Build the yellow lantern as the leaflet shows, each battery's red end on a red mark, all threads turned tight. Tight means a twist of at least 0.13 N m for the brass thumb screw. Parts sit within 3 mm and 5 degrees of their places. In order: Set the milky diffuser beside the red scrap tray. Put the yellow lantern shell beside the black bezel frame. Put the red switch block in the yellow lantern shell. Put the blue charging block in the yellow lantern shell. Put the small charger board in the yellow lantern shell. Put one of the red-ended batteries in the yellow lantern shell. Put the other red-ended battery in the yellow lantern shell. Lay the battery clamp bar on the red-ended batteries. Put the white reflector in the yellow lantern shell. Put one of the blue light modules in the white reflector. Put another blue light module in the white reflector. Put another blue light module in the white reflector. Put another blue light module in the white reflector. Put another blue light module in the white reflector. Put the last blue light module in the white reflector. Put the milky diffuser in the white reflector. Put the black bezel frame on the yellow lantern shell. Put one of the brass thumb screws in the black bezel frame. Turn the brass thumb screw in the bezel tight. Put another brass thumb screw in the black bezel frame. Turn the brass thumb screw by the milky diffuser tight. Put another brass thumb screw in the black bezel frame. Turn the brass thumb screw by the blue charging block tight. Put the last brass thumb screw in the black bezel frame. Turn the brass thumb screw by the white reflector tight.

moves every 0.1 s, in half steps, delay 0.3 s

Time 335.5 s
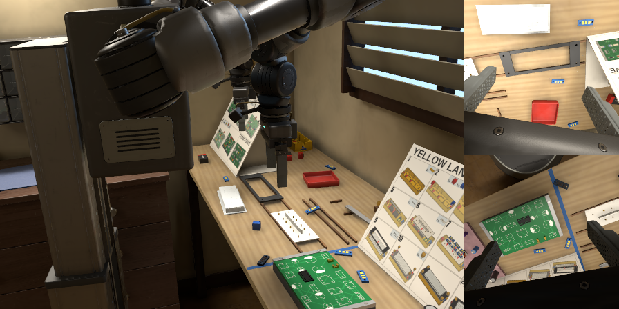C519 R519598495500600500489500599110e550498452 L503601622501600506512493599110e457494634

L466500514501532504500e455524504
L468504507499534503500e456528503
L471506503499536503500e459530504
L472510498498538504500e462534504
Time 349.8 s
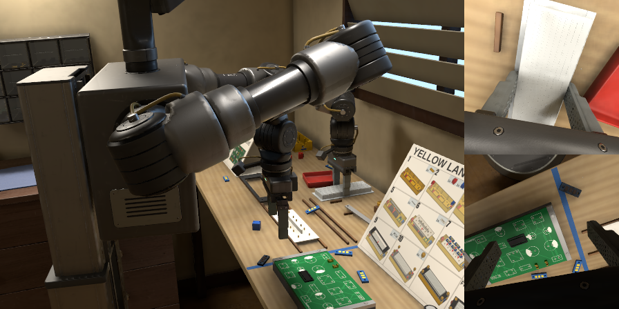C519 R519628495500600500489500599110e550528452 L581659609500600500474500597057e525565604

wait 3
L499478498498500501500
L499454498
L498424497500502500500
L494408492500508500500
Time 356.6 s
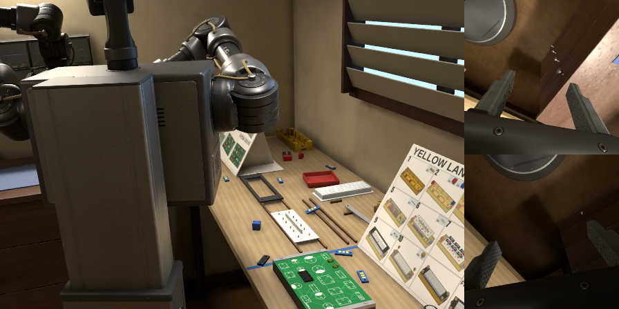C519 R439628557500600500400500507110e487528579 L374583586500600500443501582066e322500555

B525500499
B537500499
R500504507 B548500500
B556500500
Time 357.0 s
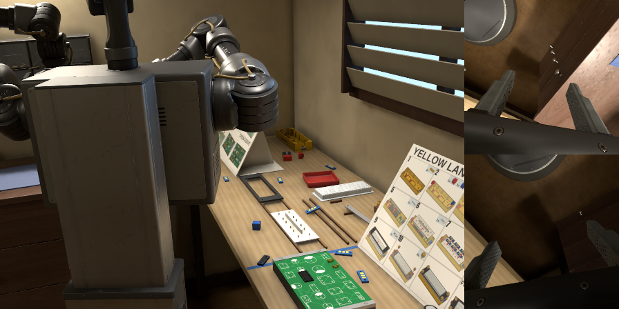C519 R438628561500600501400500506110e486528585 L374582588500600500443500582066e322500558

B564500500
L501500502 B567500500
B569500501
B567500500
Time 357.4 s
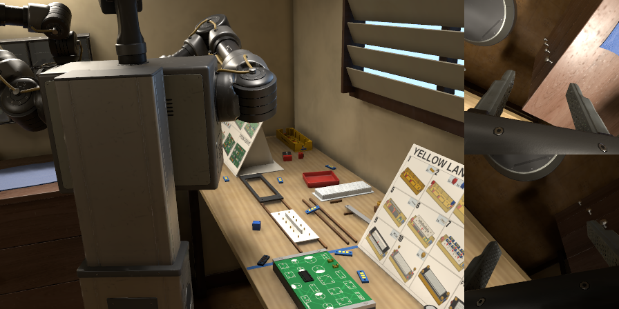C519 R440628580500600500400500506110e487528600 L375583608500600500443501582066e323500573

B565500500
B558500500
B549500501
B539500500
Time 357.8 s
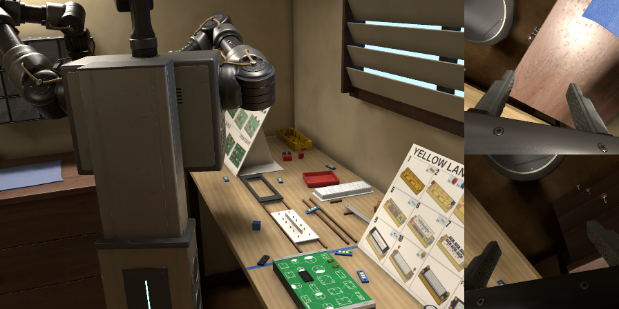C519 R441629608500600500400500506110e488528628 L376583636500600499443501582066e324500601

B527500500
B514500500
B504500498
B500500493
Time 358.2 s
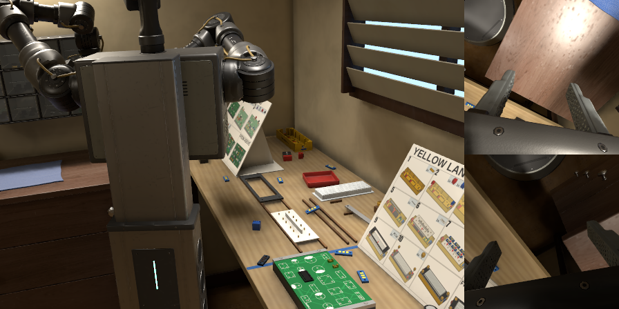C519 R442629629500600500400500506110e490528651 L378583657500600499443501582066e326500624

B501500485
B502500477
B502500469
B502500463
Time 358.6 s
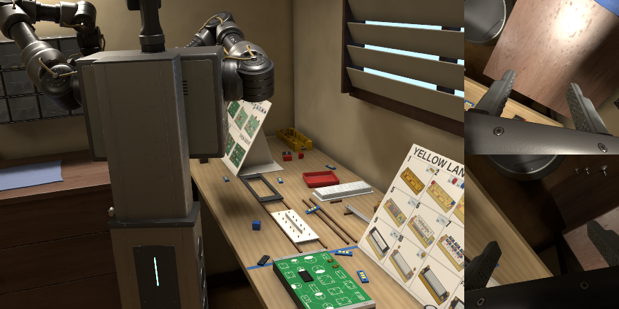C519 R443628629500600500400500507110e490528652 L379583657500600500443501582066e326500626

L503498498 B503500456
B503500449
R503500501 B504500442
B504500437
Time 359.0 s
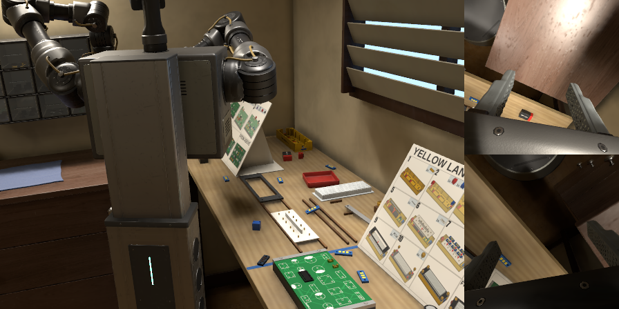C519 R452628630500600500402500518110e502528648 L391583666500600499453501588066e336500640

B505500431
L503500501 B505500426
B506500422
B506500419
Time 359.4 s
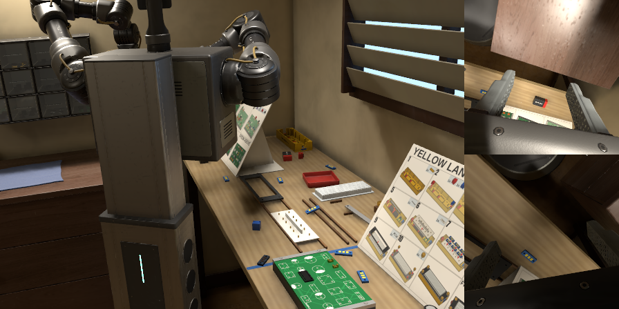C519 R466629630500600500406500535110e518528638 L413583676500600499469501595066e354500660

B506500416
B506500413
B506499412
B507499411
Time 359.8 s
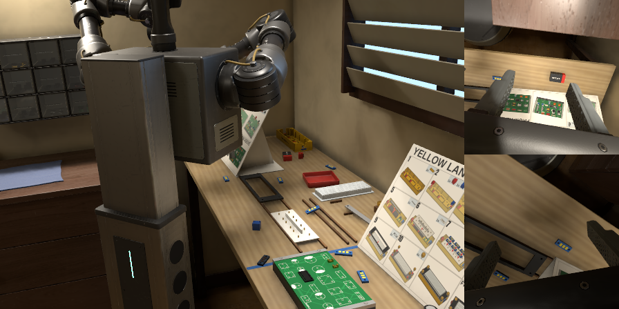C519 R484628625500600500416500555110e537528621 L442583682500600499491501600066e382500680

B507499410
B506500411
B506499413
L499498498 B506499412
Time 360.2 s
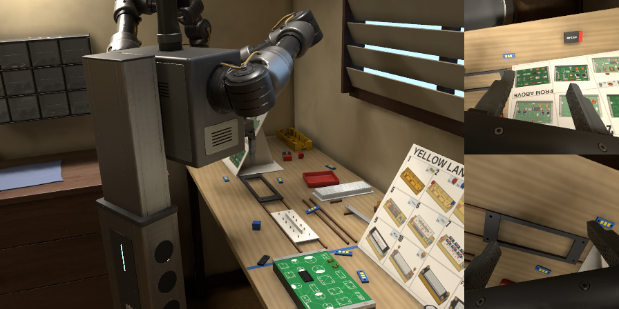C519 R501628617500600500431500572110e549528605 L472583682500600499514501599066e408500692

B506500416
B506500419
B506500422
B505500425
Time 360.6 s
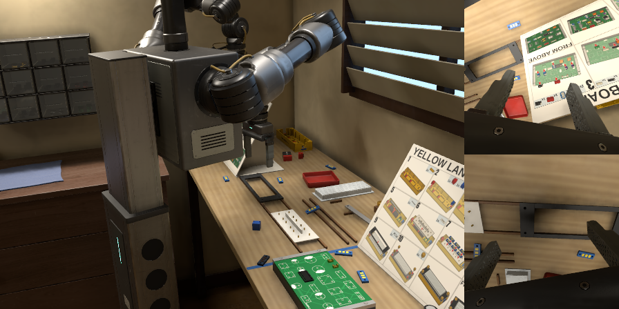C519 R517629602500600500453500588110e562528574 L508583672500600499540501592066e454500700

B505500432
L497500499 B505500437
B504500443
B503500448
